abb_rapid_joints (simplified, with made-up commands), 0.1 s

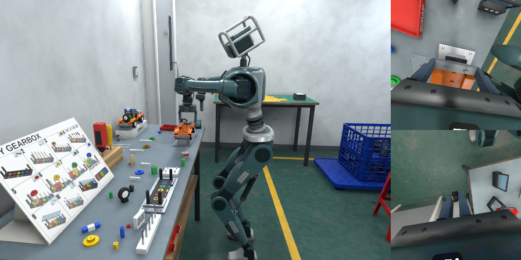R joints 99 94 -103 128 -93 87 33, 308 -389 918, 0 0 -100, -1 100 0, 14. L joints 92 -7 -103 84 -85 78 -1, 374 -116 880, -1 2 -100, -100 0 1, 91. Torso joints 373. Base. Camera 119 1523 1298, 12 -95 -27, -99 -12 -1
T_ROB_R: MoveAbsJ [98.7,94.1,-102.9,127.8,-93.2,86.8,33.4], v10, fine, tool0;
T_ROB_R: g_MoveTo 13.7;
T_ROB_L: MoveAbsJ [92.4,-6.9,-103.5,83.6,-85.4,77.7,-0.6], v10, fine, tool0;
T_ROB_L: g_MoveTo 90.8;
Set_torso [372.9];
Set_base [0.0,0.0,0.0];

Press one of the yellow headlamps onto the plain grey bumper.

T_ROB_R: g_MoveTo 0.0;
T_ROB_L: MoveAbsJ [91.3,-7.1,-104.4,83.3,-86.5,76.8,-0.5], v80, fine, tool0;
T_ROB_L: g_MoveTo 80.9;
